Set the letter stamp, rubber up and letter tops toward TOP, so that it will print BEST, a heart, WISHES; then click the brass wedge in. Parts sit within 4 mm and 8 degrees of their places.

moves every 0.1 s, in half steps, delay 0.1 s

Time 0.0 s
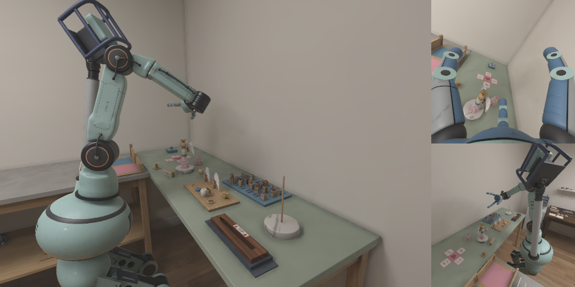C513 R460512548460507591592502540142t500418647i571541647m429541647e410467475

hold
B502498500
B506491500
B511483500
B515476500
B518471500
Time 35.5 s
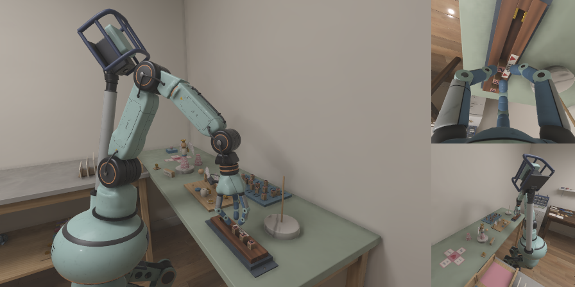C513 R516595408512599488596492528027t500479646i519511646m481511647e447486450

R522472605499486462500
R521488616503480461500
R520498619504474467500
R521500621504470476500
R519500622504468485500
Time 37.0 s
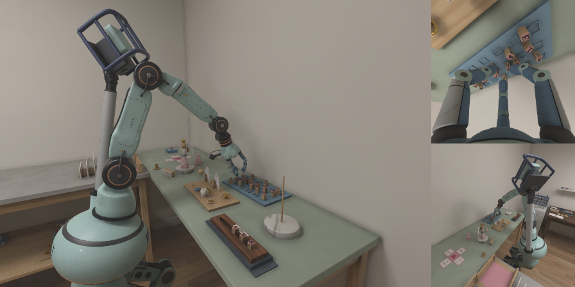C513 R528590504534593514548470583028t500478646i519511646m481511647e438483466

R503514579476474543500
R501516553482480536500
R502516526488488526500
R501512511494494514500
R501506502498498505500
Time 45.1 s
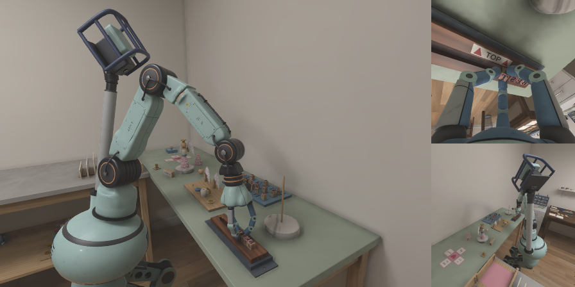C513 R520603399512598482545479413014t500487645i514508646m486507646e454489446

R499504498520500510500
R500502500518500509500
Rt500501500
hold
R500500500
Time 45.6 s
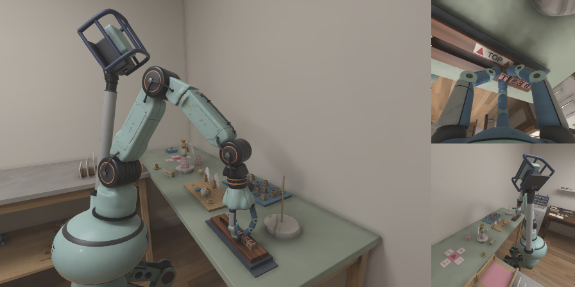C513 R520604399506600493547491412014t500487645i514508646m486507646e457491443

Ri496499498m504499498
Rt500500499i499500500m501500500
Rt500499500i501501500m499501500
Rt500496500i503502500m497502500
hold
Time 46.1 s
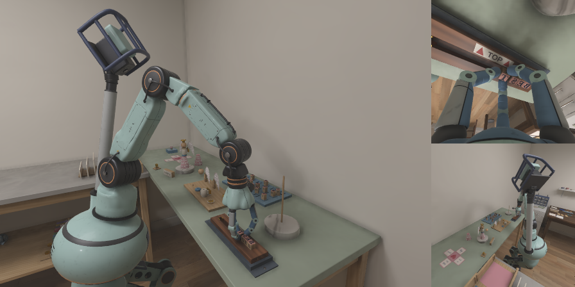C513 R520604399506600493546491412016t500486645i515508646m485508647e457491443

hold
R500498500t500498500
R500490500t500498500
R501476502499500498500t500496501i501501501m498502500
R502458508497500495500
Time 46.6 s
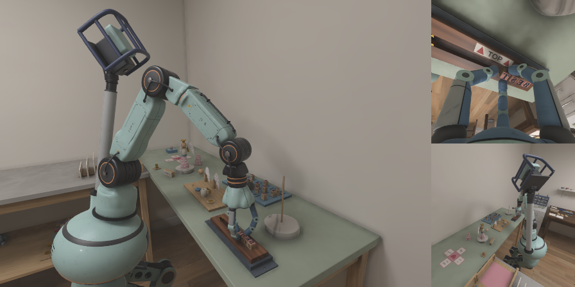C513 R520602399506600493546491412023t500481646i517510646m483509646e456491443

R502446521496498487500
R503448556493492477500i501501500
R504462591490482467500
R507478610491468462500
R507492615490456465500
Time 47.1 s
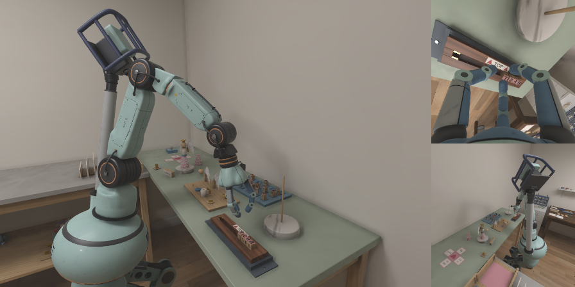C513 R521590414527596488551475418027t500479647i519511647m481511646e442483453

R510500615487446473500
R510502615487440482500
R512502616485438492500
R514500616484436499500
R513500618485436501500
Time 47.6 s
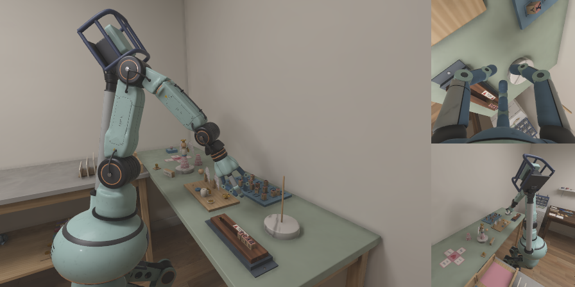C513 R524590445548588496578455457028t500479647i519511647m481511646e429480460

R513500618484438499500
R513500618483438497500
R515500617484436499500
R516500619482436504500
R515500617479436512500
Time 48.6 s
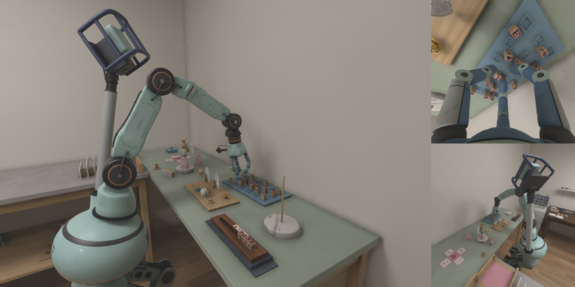C513 R531592504514599506572486568028t500479647i519511647m481511646e448488471

R504514518490480520500
R502508504496492511500
hold
hold
hold
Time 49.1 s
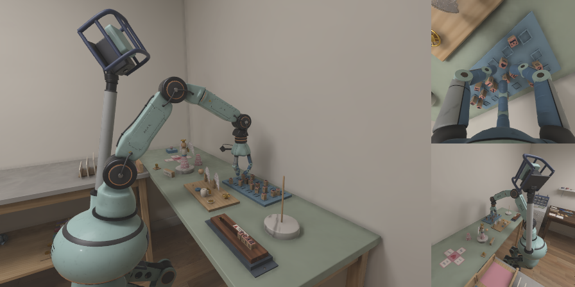C513 R531594508500600500564500577028t500479647i519511647m481511646e459496476

R500512500500496500500
R501526497500492500500
R501532497500492500500
R500530500
R498528501499498498500
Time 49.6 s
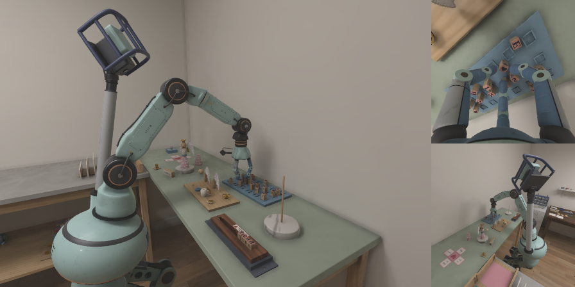C513 R531599508500600500560500580028t500479647i519511647m481511646e460497477

R500524500
R500520500
R500516500
R500510500
hold
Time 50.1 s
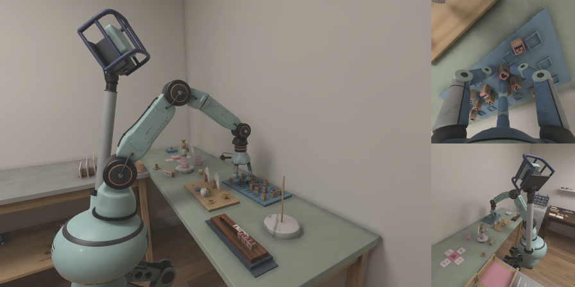C513 R531605508500600500560500580028t500479647i519511647m481511646e462499478

hold
Rt500505500i496497500m504498500
hold
Rt500505500i496497500m504498500
Rt500505500i495497500m504497500
Rm504497500
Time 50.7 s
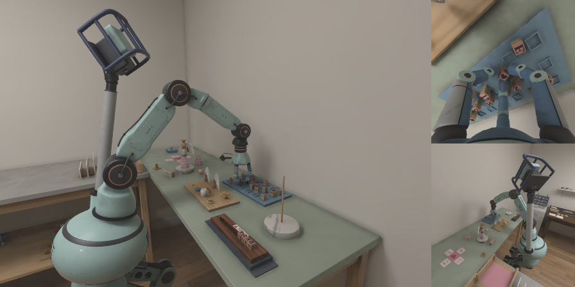C513 R531605508500600500560500580019t500483647i516509647m484509647e462499478

Rt500501499i497499499m502499499
Rt500503498i494497497m506497497
Ri494497496m505498497
hold
hold
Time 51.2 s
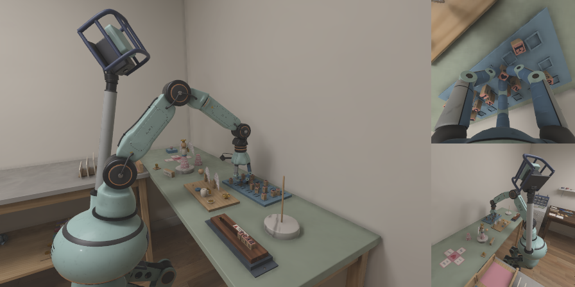C513 R531605508500600500560500580015t500486646i514507647m485508646e462499478

R500488500i495498498
R499474498
R498454496504500494500
R498442487508500485500
R493446450512508470500
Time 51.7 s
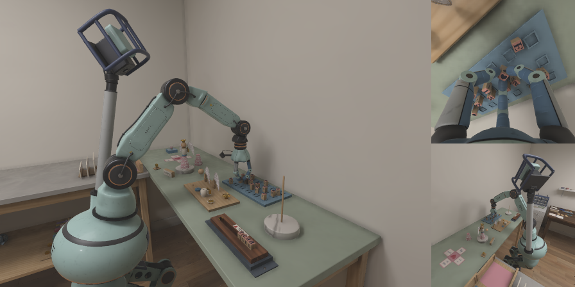C513 R531600507502600501560498580015t500486646i514507646m485508646e459496476

R487460410516518459500
R484478390519530457500
R483492384520542459500
R483500384518554469500
R483500384520562481500
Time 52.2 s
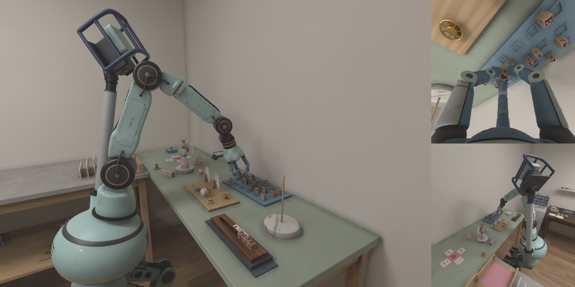C513 R529590485537592511569465563015t500486646i514507646m485508646e437482464

R485500383519564493500
R485502383518564500500
R483502384517564503500
R481502383517566503500
R479502384519566502500
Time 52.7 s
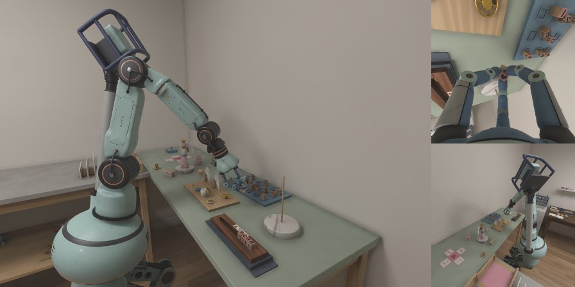C513 R525590453548587501587452508015t500486646i514507646m485508646e429480461

R480502385518564500500
R479502384521564501500
R478504382524564504500
R479508388531564509500
R480516396537562513500
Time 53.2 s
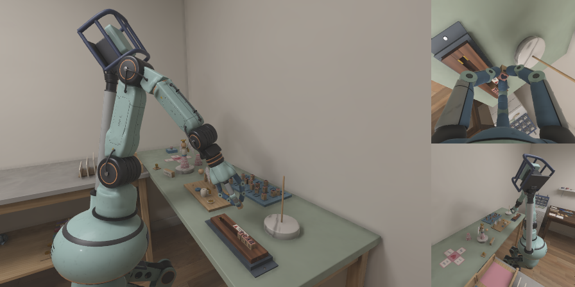C513 R519590421545589491575457449015t500486646i514507646m485508646e431480458

R485526418540552514500
R489534445537542513500
R495530471529530510500
R499520489519518506500i495499498m506499498
R500510500509508505500
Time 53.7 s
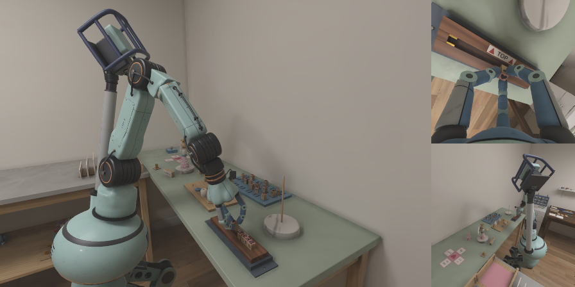C513 R515596402533594504548487413015t500486646i514507646m485508646e444484446

hold
hold
Rt500502499m505498497
R500502500
R504506503496500500500
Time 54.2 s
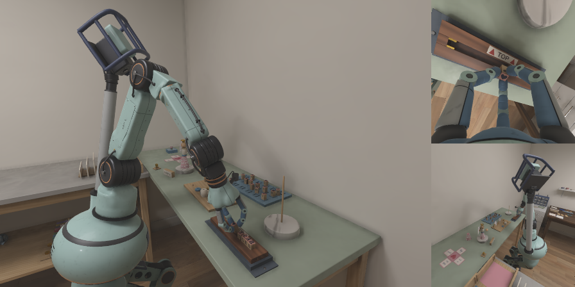C513 R515598402531595508543493410015t500486646i514507646m486508646e446485444

R509510505491500500500
R506512504
R501510502
R497506499497500504500
R499502498494500510500
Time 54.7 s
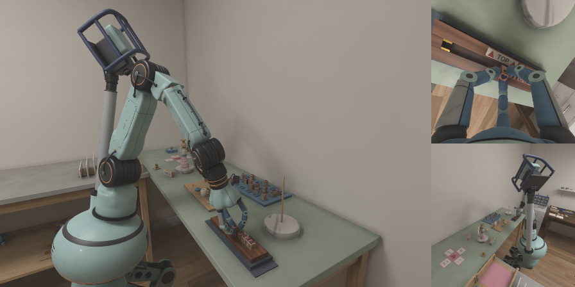C513 R516601403531595504543490411015t500486646i514507646m486508646e447486445

R504502500490500520500
R509506505485500529500t500501500m504499499
R512508505485500528500i496499498
R511508504486500522500i495499498
R506508504490500516500t500500499
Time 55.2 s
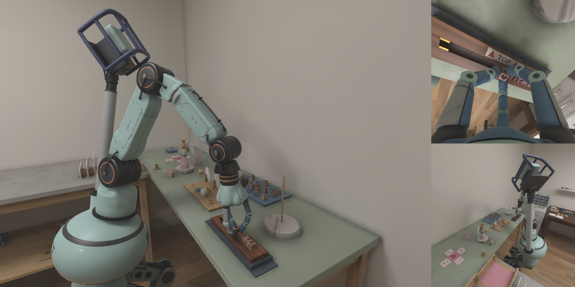C513 R517602403511599493546489412015t500487646i514507646m486508646e451488446

R505508502494500510500
hold
hold
Rt500501500i496499498m503498498
hold
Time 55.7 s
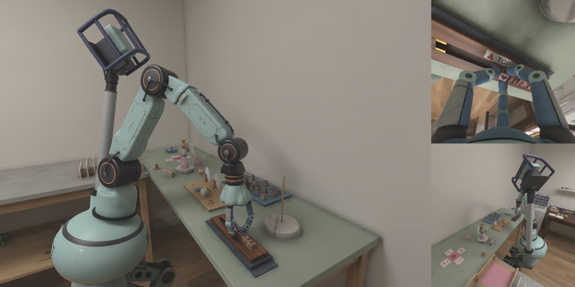C513 R517604403504599490546489412015t500486645i514507646m486508646e455490446

hold
Rt500499500i498500499m502500499
Rt500496501i501502500m500501501
Rt500494501i503503501m498502501
Rm498503501
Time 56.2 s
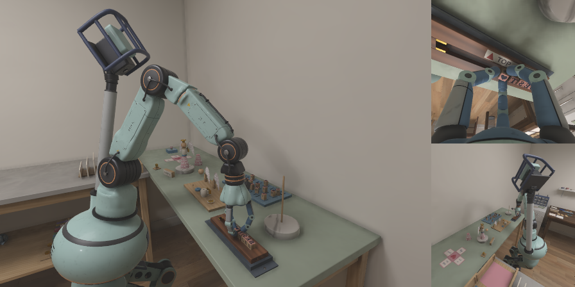C513 R517604403505599490546489412018t500484646i515508646m484508646e455490446

Ri503502500m498502500
R500498500i501501500
R500488500
R501476502t500498500i501501500m498501500
R505456511499500494500
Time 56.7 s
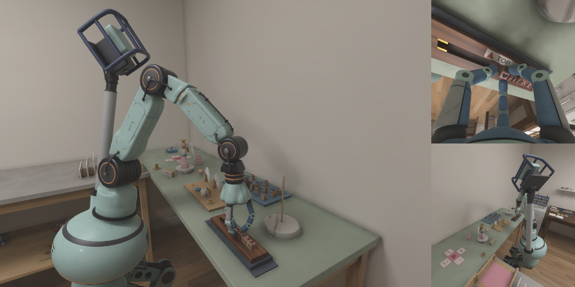C513 R518602403505599490546489412024t500480647i517510647m482510646e454489446

R514444524497498486500
R535450554496494473500i501500500
R556466582496490464500
R566482599498484459500
R569496604500478458500
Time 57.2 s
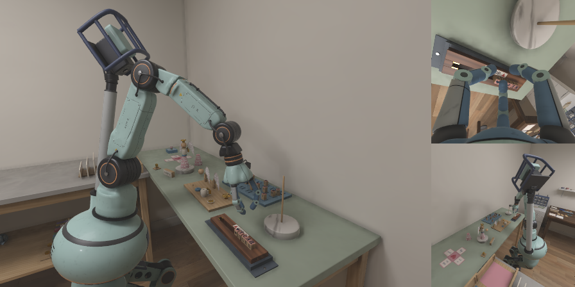C513 R527590417527596488547476415028t500478647i519511647m481511647e444484453

R569502604500472464500
R571502604500470473500
R575500604499468485500
R575500604497468495500
R576500605497468504500
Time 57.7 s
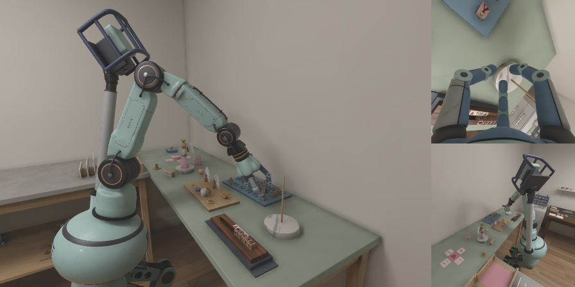C513 R545590443550586496558463428028t500478647i519511647m481511647e444485458

R577500607495468513500
R576504601494470529500
R572506592492472542500
R561510575492474546500
R548514557492478548500
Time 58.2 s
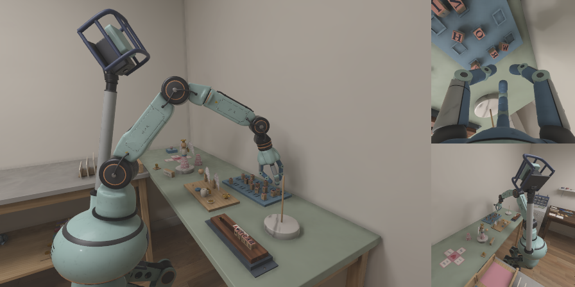C513 R566591473527596503585478452028t500478647i519511647m481511647e465497464

R529516532493484541500
R514516515496490529500
R504510505498496514500
hold
hold
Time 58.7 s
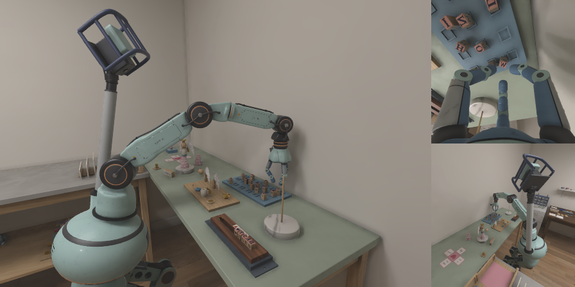C513 R570594479500600500592500461028t500478647i519511647m481511647e485520467

R498512501500502500500i499500500
R498524501500504500500t500501500m501499500
R499530503
R499530503500502500500
R498528501
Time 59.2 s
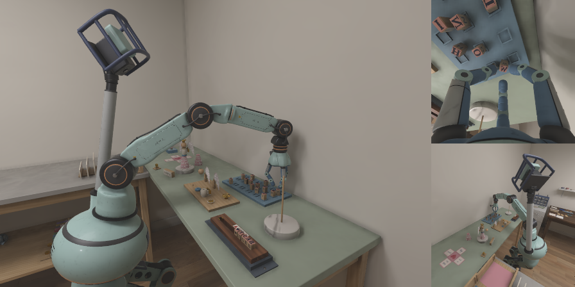C513 R570599479500600500592500460026t500479647i518511647m482511647e486521468

R500526500
R500522500
R500516500
R500508500
hold
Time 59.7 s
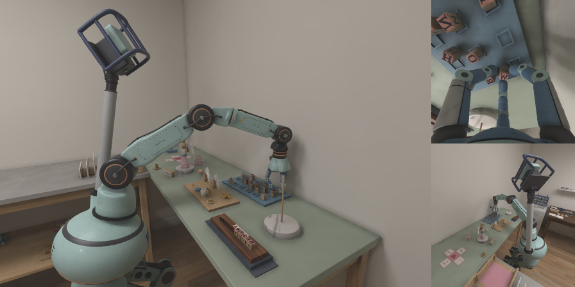C513 R570605479500600500591500459026t500479647i518511647m482510647e486522468

hold
Rt500505500i496497500m504498500
hold
Rt500505500i496497500m504498500
Rt500504500i496498500m505497500
Rt500502499i496498498m504498498
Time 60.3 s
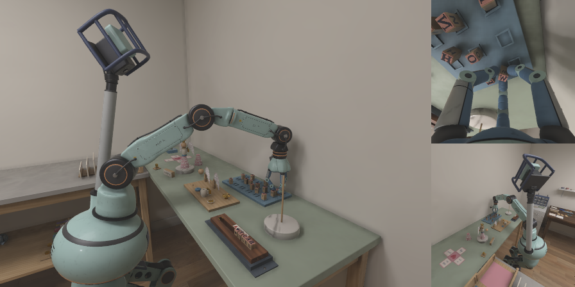C513 R570605479500600500591500459018t500484647i515508647m485509647e487522468

Rt500502498i495498497m504498497
Rm504498497
hold
hold
R500490500
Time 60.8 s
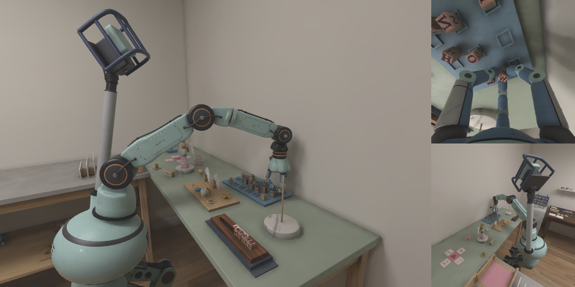C513 R570605479500600500591500459016t500485645i514507646m485507646e487522468

R500474500501500497500
R496454497502500490500
R491440491504502480500t500502499i495498498m505499498
R471446468505504469500
R450460444505506460500
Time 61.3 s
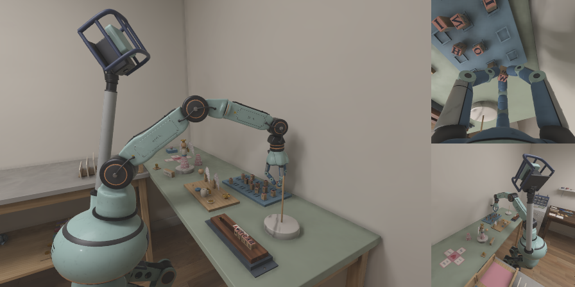C513 R569595478510599502591491458015t500485645i514507646m486508646e481514467

R432474424505510455500
R424490417507518454500
R419500408506524462500
R419502406505528473500
R423502406505530487500
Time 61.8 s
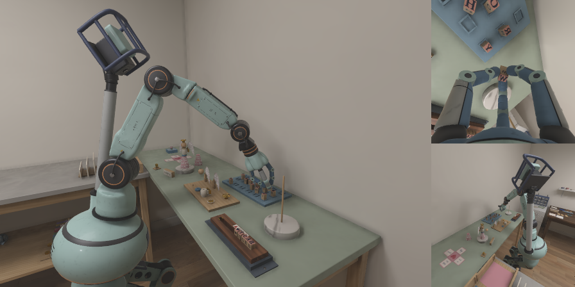C513 R551590456548588502574461444015t500485645i514507646m486508646e452488461

R424502408505532497500
R424502408506532504500
R427502409504532505500t500502500
R428504406505532506500
R426504407509530509500
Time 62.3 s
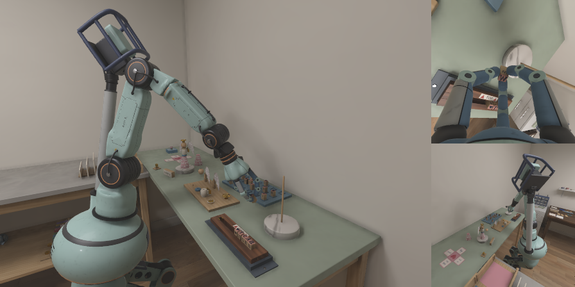C513 R533590433550587493555462425015t500485645i514507646m486508646e437482458

R429506410515530513500
R433512413524528517500t500502499
R447524428529526519500
R466536452532520516500
R484538477526514512500
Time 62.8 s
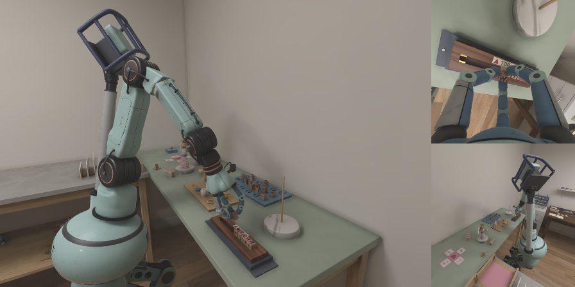C513 R514594409537593499535486407015t500486646i514508646m486508646e437481454

R496528491517510507500
R499516498511506504500
hold
hold
R501500502
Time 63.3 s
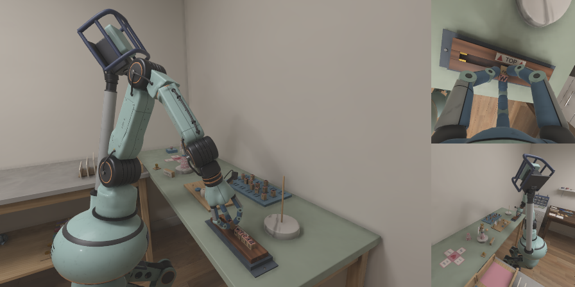C513 R512599407533594509529499404015t500486646i514508646m486508646e443484447

R504504505495498504500
R507508505491498509500
R506510504
R501510502496500502500
R497508499497500504500
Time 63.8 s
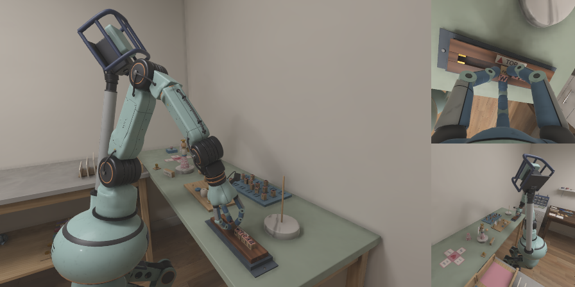C513 R514601408529596505530496405015t500486646i514508646m486508646e445484448

R497504499494500510500
R503502501490500520500
R509504505485498529500
R509508505485500529500
R509508505487500524500t500501499i496498498m504500499
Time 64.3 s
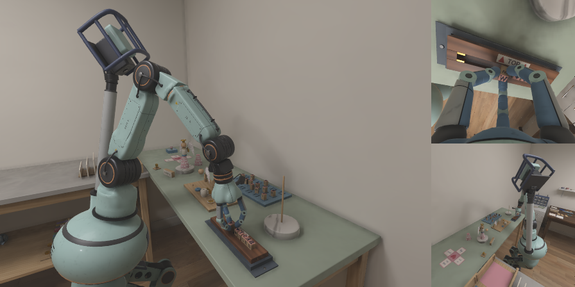C513 R514602409513599497532493405015t500486646i514508646m486508646e448486448

R505508502490500516500
R505510502494500510500
hold
Rm504499498
Ri495499498
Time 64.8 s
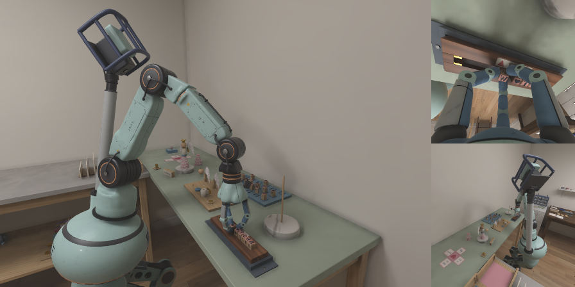C513 R515604409502600491532490406015t500486645i515507646m486508646e453489448

hold
Rt500501500i496499499m503499499
Ri499499500m501500500
Rt500499500i501500500m499501500
Rt500497500i502501500m498501500
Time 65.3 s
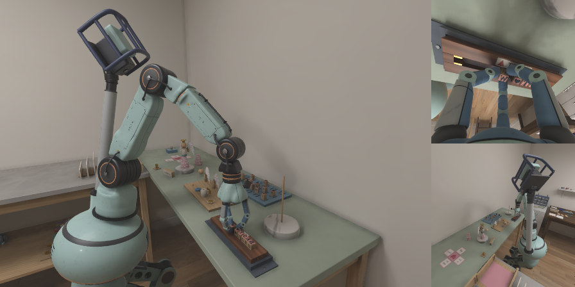C513 R515604409502600491532490406016t500486646i515507647m485508646e453489448

hold
hold
R500498500t500499500i501501500
R500490500
R500476500499500498500t500497500i502502500m498501500
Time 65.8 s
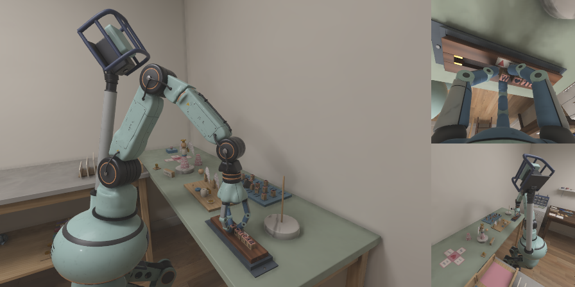C513 R515604409502600491532490406020t500483645i517508646m484509646e453489448

R501458506499500494500t500497501
R505444520497498486500t500497501m498502500
R514446551496492473500t500498501i501501500
R522462583496482464500
R528480598496468460500
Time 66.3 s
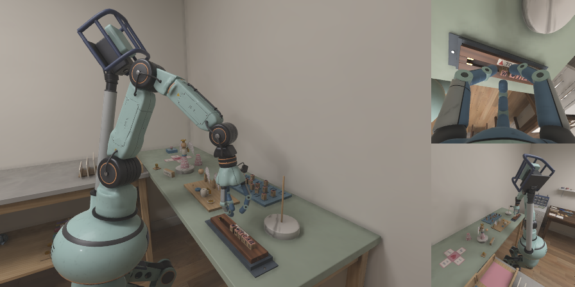C513 R517592417517598489534483408026t500479646i519510646m482511646e443484454

R530492603493454459500t500499500
R532498602490446469500
R533500604488440479500
R535502603486436489500
R535502603482436495500
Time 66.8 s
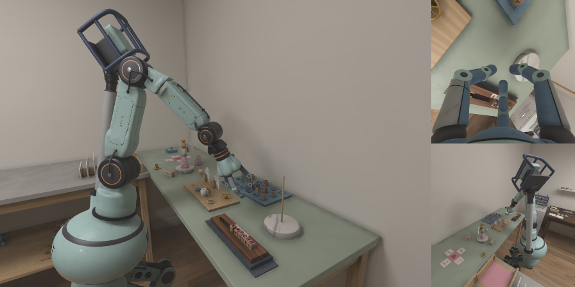C513 R527590444547588496565463434027t500478646i519510646m481511646e431480460

R537500607480436496500
R537500609481436498500
R537500607480436505500
R537500604479438512500
R540502605477436527500
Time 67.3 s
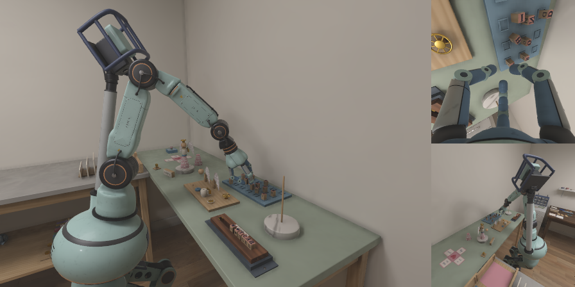C513 R536590473545589507589456488027t500478646i519510646m481511646e437482462

R539506599476436538500
R535512581477444545500
R527516560481454543500
R515516535488468535500
R507514514494480523500
